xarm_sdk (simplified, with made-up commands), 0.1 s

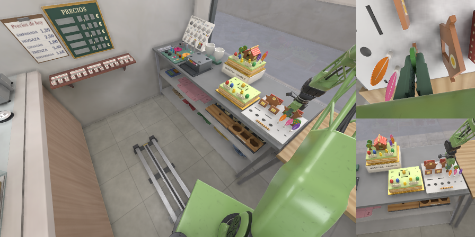R 884 -162 48, 0 0 -100, 89 -46 0, 6. Camera 6 230 760, 54 29 -79, 47 -88 0
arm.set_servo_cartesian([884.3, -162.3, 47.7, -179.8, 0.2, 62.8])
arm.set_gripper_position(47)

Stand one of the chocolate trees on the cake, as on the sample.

arm.set_servo_cartesian([886.9, -158.0, 75.1, -179.9, 0.1, 62.8])
arm.set_gripper_position(27)
